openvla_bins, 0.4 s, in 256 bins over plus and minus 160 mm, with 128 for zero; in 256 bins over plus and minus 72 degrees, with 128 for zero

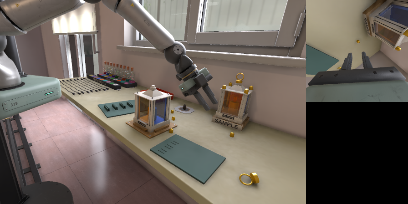R 208 7 595, 58 81 6, 78 -57 26, 29. Base. Camera 1052, 5 -94 -33

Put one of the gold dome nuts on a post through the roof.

174 153 127 89 100 126 68 128 128 128
